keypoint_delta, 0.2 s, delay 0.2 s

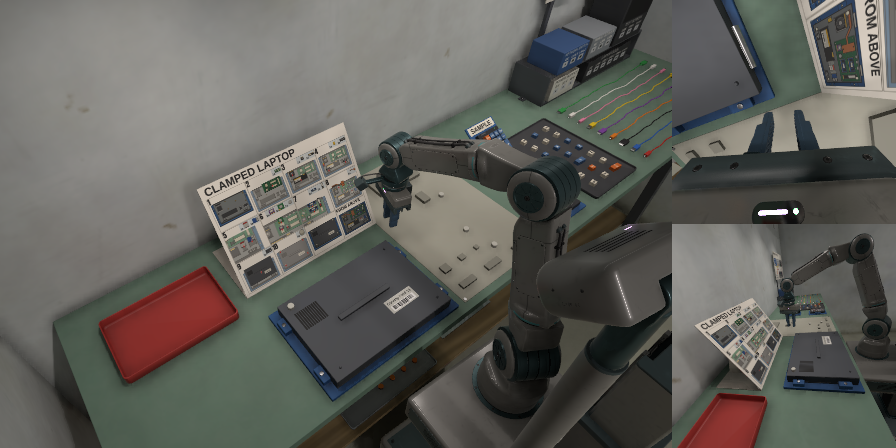R 126 901 863, -1 100 0, -36 0 93, 25. Base. Camera 986, -1 73 68, 100 2 0

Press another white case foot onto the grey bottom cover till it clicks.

R575500575500500500502501501 B500500500
